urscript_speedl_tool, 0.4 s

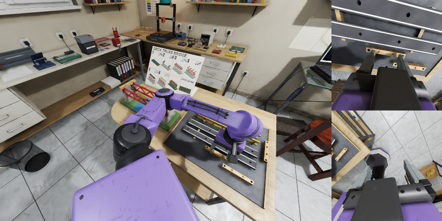R 427 307 -143, 0 100 1, 46 1 -89, 94. L 250 496 210, 0 100 0, 82 0 -57, 63. Head 62 47. Camera 549, 0 73 69, 100 0 0

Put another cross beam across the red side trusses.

speedl(in_tool([0.000, 0.000, -0.002, 0.00, 0.00, 0.00]), a=5) # right
rq_move(0) # right
speedl(in_tool([0.008, -0.003, -0.002, -0.01, 0.01, 0.00]), a=5) # left
rq_move(84) # left
set_head([0.00, 0.00])
